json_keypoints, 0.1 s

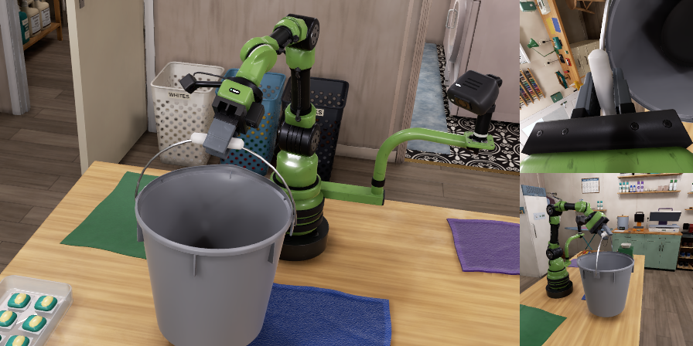R 369 -102 423, 69 -24 -68, -71 -2 -71, 20. Camera 1372 126 959, -86 -13 -49, -18 98 5
{"arm": {"points": [286.2, -73.9, 504.9, 383.1, -101.8, 436.8, 354.9, -102.7, 408.8]}}

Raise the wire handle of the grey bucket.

{"arm": {"points": [263.1, -13.7, 506.9, 353.1, -41.6, 432.0, 338.8, -42.1, 417.6]}}
